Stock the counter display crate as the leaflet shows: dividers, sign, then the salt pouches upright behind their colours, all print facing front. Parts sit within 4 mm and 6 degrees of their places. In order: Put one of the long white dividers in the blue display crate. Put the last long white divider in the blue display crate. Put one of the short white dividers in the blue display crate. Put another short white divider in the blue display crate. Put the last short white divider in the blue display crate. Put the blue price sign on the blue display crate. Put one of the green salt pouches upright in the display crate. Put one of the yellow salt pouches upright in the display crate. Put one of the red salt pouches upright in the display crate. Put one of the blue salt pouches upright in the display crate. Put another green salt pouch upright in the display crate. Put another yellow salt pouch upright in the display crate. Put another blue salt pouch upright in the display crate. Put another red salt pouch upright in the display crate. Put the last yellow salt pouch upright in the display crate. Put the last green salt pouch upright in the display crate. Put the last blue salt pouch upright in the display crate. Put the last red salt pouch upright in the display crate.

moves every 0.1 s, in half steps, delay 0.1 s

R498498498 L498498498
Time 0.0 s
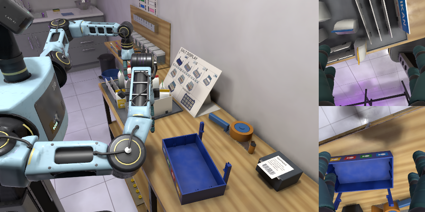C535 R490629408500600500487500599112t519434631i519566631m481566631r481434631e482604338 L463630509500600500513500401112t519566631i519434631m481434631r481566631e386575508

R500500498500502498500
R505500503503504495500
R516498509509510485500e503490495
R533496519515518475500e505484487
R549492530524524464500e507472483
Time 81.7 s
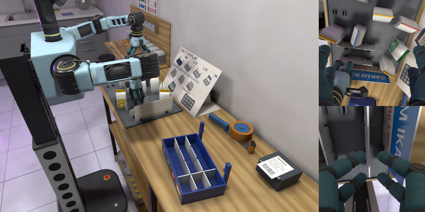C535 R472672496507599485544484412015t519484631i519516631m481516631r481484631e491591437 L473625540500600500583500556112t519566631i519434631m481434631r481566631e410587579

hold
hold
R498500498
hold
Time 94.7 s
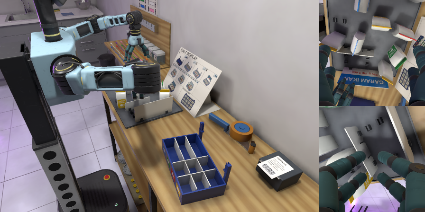C535 R474656498498590543504543410016t519484631i519516631m481516631r481484631e493583404 L470625547500600500583500556112t519566631i519434631m481434631r481566631e405588583

R457566563515444505500
R475590532509470504500
R490590510
R496570501e498532518
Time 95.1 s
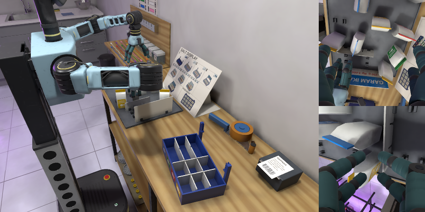C535 R464665511478586545537550422016t519484631i519516631m481516631r481484631e494591416 L470625547500600500583500556112t519566631i519434631m481434631r481566631e405588583

R498540498e498520508
R498518498e499508504
hold
hold
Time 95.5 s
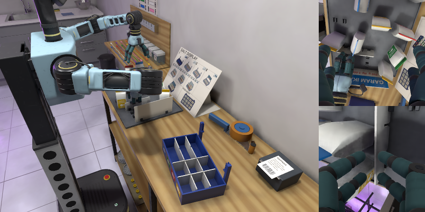C535 R464674512477586546538551423016t519484631i519516631m481516631r481484631e494596418 L470625547500600500583500556112t519566631i519434631m481434631r481566631e404588583

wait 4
R498500498
hold
hold
R500506500
R498514502
R497524504
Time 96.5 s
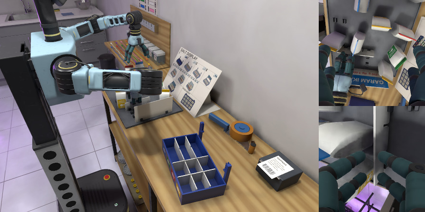C535 R464675512477586546538551423016t519484631i519516631m481516631r481484631e494596418 L470625547500600500583500556112t519566631i519434631m481434631r481566631e404588583

R497532504
R498532502
R498526498
R498516498
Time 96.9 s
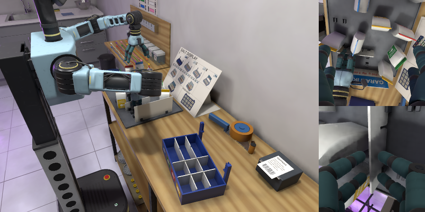C535 R464680512477586546538551423016t519484631i519516631m481516631r481484631e493599420 L470625547500600500583500556112t519566631i519434631m481434631r481566631e404588583

hold
hold
hold
Rt500505500i500496500m500496500r500505500
R498498498
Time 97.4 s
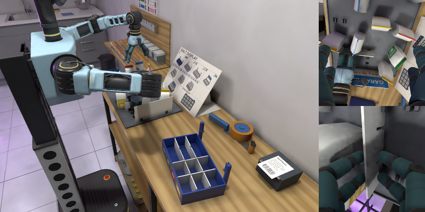C535 R464682512477586546538551423015t519484631i519516631m481516631r481485631e493600421 L470625547500600500583500556112t519566631i519434631m481434631r481566631e404588583

Ri500496500r500505500
Rt500505500i500496500m500496500r500505500
Rt500505500i500496500m500496500r500505500
Ri500496500m500496500r500506500
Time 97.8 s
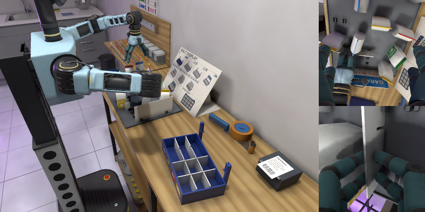C535 R464682512477586546538551423006t519489631i519512631m481512631r481489631e493600420 L470625547500600500583500556112t519566631i519434631m481434631r481566631e404588583

Rt500499499i500496500m500496500r500500499
R496500499502500500500i500496500m500496500r500499499
R494498501t500510495i500487494m500488494r500515492
R494492501t500521490i500476485m500476485r500530483
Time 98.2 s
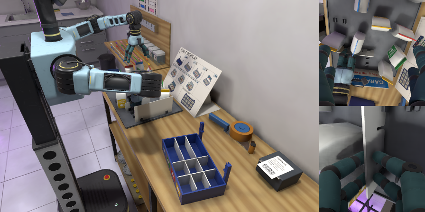C535 R464682512477586546538552423002t519490631i519508631m481508631r481490631e493601420 L470625547500600500583500556112t519566631i519434631m481434631r481566631e404588583

R496484499t500528485i500467476m500467476r500539473
R498470498498498498500t500525486i500467476m500467476r500536474
R499454494495498497500i500467476
R500436488489500494500i500467475m500468477
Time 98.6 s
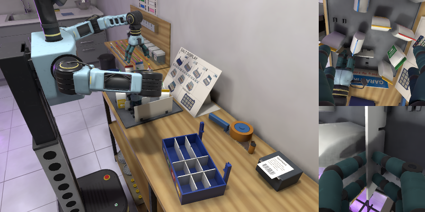C535 R464679512477586545539551423000t519494630i519507630m481507630r481493630e493599420 L470625547500600500583500556112t519566631i519434631m481434631r481566631e404588583

R503428486484500491500
R506426483480500490500e502438511 Le500500498
R507428483478500489500
R505440485481500492500t499521487i500466474m500467475r500533475
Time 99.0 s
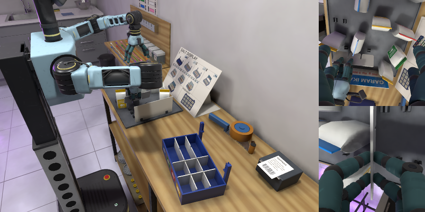C535 R465666509483592535541539418000t519495629i519508630m481507630r481495630e494588421 L470625547500600500583500556112t519566631i519434631m481434631r481566631e404588583

R502456488487500493500
R500478492493500496500
R501490496
R500496498498500500500
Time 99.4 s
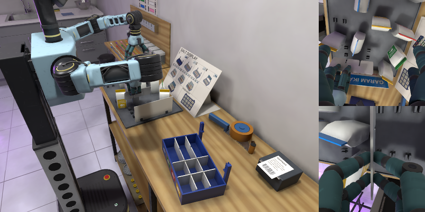C535 R466661508485594530542533416000t519495629i519507630m481507630r481495630e493584422 L470625547500600500583500556112t519566631i519434631m481434631r481566631e404588583

hold
hold
R498482498
R499462496500502500500
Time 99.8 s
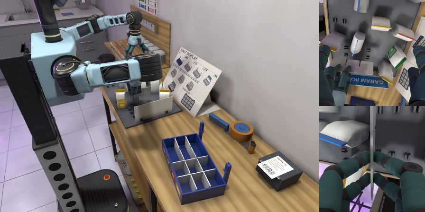C535 R466660508485594529542533415000t519495629i519507630m481507630r481495630e493584422 L470625547500600500583500556112t519566631i519434631m481434631r481566631e404588583

R506436489500510500500
R515424475498526500500
R537438448496554497500
R557466420493582496500t500520488r500533476
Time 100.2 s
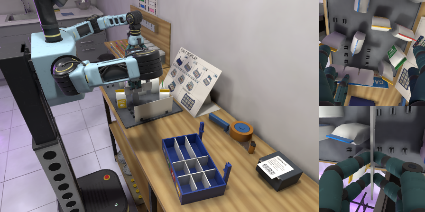C535 R468650506489595530534532412000t519495629i519507630m481507630r481495630e493579418 L470625547500600500583500556112t519566631i519434631m481434631r481566631e404588583

R573492398490606498500e486470416
R582508388490618500500e484480417
R586514385490624500500
R588516385487624502500
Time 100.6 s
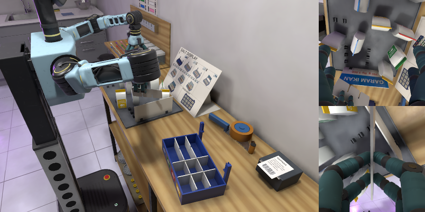C535 R483648486510596525468527409000t519495629i519507630m481507630r481495630e490574400 L470625547500600500583500556112t519566631i519434631m481434631r481566631e404587583

R588516387487624502500
R588516387489624504500e484510450
R588516385491626506500e483510454
R590516386493626507500e482512456
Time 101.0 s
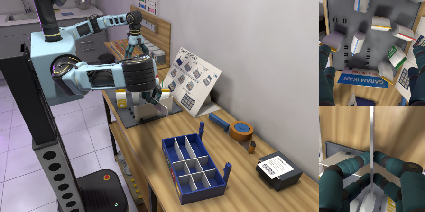C535 R497651469519598510418522447000t519495629i519507630m481507630r481495630e488575391 L470625547500600500583500556112t519566631i519434631m481434631r481566631e404587583

R591516384492626509500e485518462
R591516384494626509500e486518467
R591516384496626509500i500465473r500532477e487516471
R591516384498624510500e489516475
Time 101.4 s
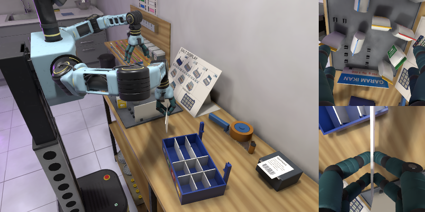C535 R514654449514599494403515517000t519495630i519507630m481507630r481495630e485578383 L470625547500600500583500556112t519566631i519434631m481434631r481566631e404587583

R591516384500624510500e491516482
R588516385502622509500e496518489
R580524394503614507500e501520496
R569532408503598505500e502518500
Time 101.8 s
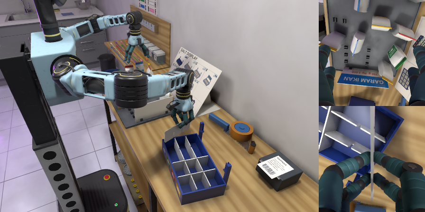C535 R532657428498599489446508583000t519495630i519507630m481507630r481494630e483582378 L470625547500600500583500556112t519566631i519434631m481434631r481566631e404587583

R548534434502568500500e507520505
R526530460500540498500
R509520484
hold
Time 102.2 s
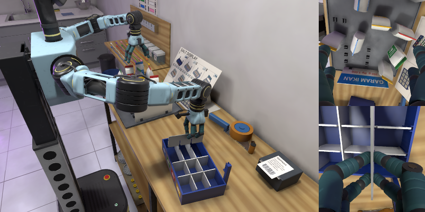C535 R538662419494599492474507596000t519495630i519507630m481507630r481494630e483584379 L470625547500600500583500556112t519566631i519434631m481434631r481566631e404587583

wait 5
R496498501
hold
hold
R498498502t500519489i500465472m500466474
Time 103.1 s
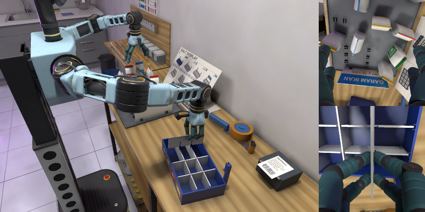C535 R538663419495599491475507596000t519495630i519507630m481507630r481494630e483585379 L470625547500600500583500556112t519566631i519434631m481434631r481566631e404587583

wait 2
R496502501502502502500
R496508501
R496514501
R498518502
R500514502
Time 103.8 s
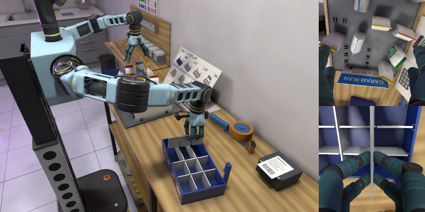C535 R538665419494599492475506597000t519495630i519507630m481507630r481494630e484585380 L470625547500600500583500556112t519566631i519434631m481434631r481566631e404587583

R502508500
R502504500
hold
R498506500501500494500
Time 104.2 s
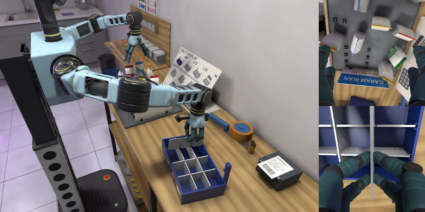C535 R539667419494599492475506597000t519495630i519507630m481507630r481494630e484586380 L470625547500600500583500556112t519566631i519434631m481434631r481566631e404587583

R496510499502500492500
R494512499502500488500
R492512498502500490500
R494508501502500492500
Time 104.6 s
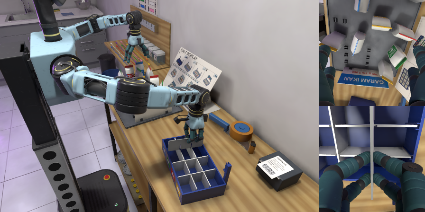C535 R538669419498600493476506597000t519495630i519507630m481507630r481494630e483586378 L470625547500600500583500556112t519566631i519434631m481434631r481566631e404587583

hold
R496500501
hold
hold
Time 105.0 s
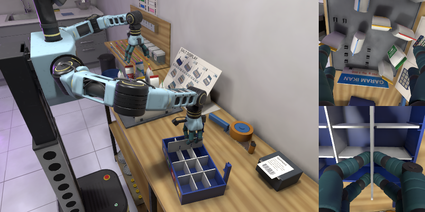C535 R538670419501600493476507597000t519495630i519507630m481507630r481494630e482586377 L470625547500600500583500556112t519566631i519434631m481434631r481566631e404587583

R498506500
R498518500
R498534500i499465471r499532478
R498546500
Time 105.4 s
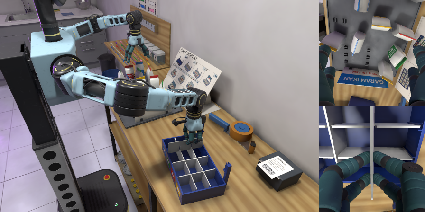C535 R538671419501600494476506597000t519495630i519507630m481507630r481494630e482587377 L470625547500600500583500556112t519566631i519434631m481434631r481566631e404587583

R498548500e508524510
R498544500e506524511
R498532500e502520509
R498518500
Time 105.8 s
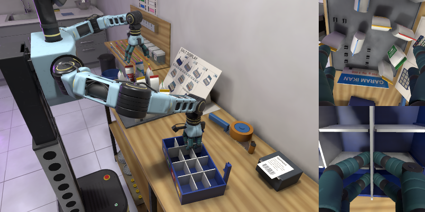C535 R538679419500600493476506597000t519494630i519507630m481507630r481494630e484590379 L470625547500600500583500556112t519566631i519434631m481434631r481566631e404587583

R498508500
hold
hold
hold
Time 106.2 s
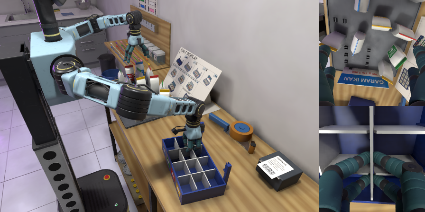C535 R538681419501600494476506597000t519494630i519507630m481507630r481494630e484592380 L470625547500600500583500556112t519566631i519434631m481434631r481566631e404587583

R498500500t500515493i499472481m499473482r499525485
Rt500505498i500489495m500490495r500509496
R498498500t500499500i500501500m500501500r500499500
Rt500497500i500503500m500503500r500497500
R498490500t500495500i500505500m500505500r500495500
R496478501t500492500i500507500m500508500r500491500
R492456511i500507501m500507501
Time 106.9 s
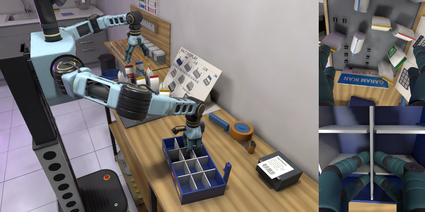C535 R538681419501600493476506597005t519490630i519511630m481511630r481490631e484591379 L470625547500600500583500556112t519566631i519434631m481434631r481566631e404587583

R483438525502498500500t500496501i500504501m500504501r500495500
R467436555502496500500t500498501
R451442584504492501500
R437456610504490501500
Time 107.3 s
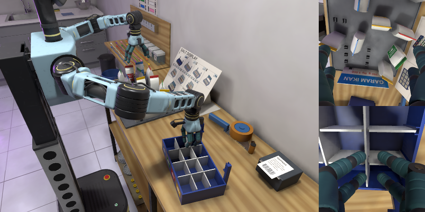C535 R534671425501600495474506597016t519484631i519516631m481516631r481484631e483588378 L470625547500600500583500556112t519566631i519434631m481434631r481566631e404587583

R428464624505490503500e523480539
R425470630505490503500
R423472631507488504500
R423472631508488502500
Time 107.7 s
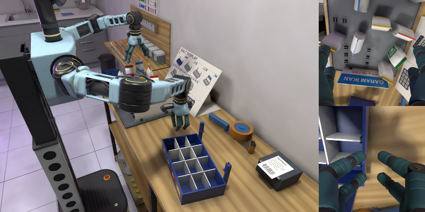C535 R524665443501600497469503595016t519484631i519516631m481516631r481484631e485586383 L470625547500600500583500556112t519566631i519434631m481434631r481566631e404587583

R422472633507488504500
R422472633507488504500
R423472631507490504500e526484593
R423474629507490504500
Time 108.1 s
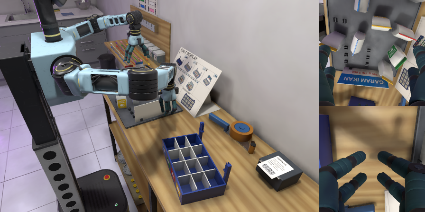C535 R511661466500600500462500593016t519484631i519516631m481516631r481484631e490584395 L470625547500600500583500556112t519566631i519434631m481434631r481566631e404587583

R426482624508490502500
R438504604505490503500
R454528578506494501500
R473542545504496501500
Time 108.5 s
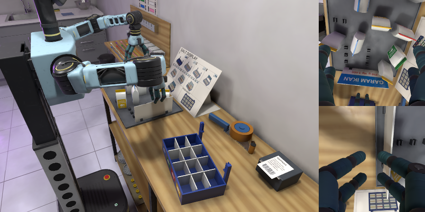C535 R497658489498600503456496590016t519484631i519516631m481516631r481484631e494583415 L470625547500600500583500556112t519566631i519434631m481434631r481566631e404587583

R486544520
R495530503
R498514498502500500500
hold
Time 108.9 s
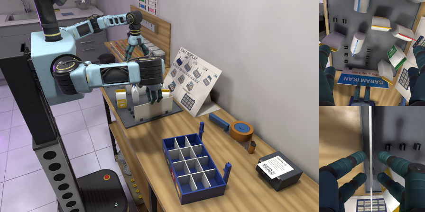C535 R495665493498600504455495589016t519484631i519516631m481516631r481484631e494586418 L470625547500600500583500556112t519566631i519434631m481434631r481566631e404587583

hold
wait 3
R498500498
R499500496
hold
